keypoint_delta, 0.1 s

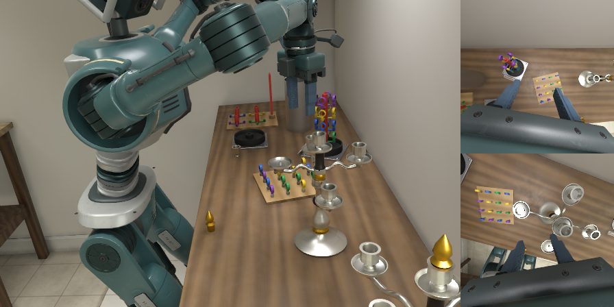R 129 315 913, 0 100 0, 47 0 -88, 52. L 153 253 1250, 40 91 -12, -29 0 -96, 68. Base. Camera 1439, -4 41 91, 100 10 0

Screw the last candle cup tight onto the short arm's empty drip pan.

R500500500 L500500500 B495506500
